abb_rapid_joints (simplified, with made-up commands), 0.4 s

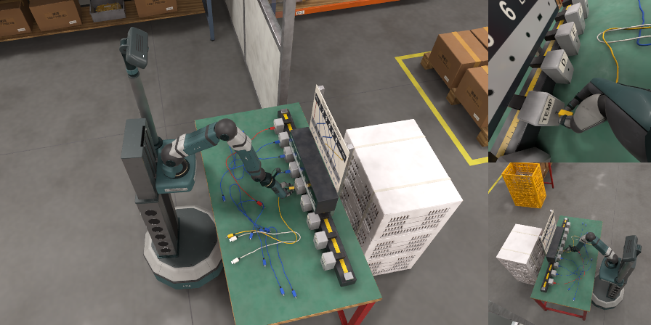R joints 9 47 115 -26 100, 651 -62 37, 71 49 -51, 19 -83 -53, 1, tips 17 35 124, 16 57 126, 6 45 63. Torso joints 628. Base. Camera 353 -1260 1874, 3 60 -80, 100 -7 -2
MoveAbsJ [9.0,46.6,115.4,-25.8,99.8], v10, fine, tool0;
g_MoveTo 1.3;
Set_thumb [16.6,34.7,124.1];
Set_index [15.8,57.2,125.7];
Set_middle [6.4,44.8,62.6];
Set_torso [628.3];
Set_base [0.0,0.0,0.0];

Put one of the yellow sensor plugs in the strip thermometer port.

MoveAbsJ [8.7,46.7,114.4,-24.9,100.0], v20, fine, tool0;
g_MoveTo 0.0;
Set_thumb [21.7,69.0,107.0];
Set_index [23.8,22.3,105.7];
Set_middle [6.4,44.8,62.8];
Set_base [0.1,0.0,0.0];
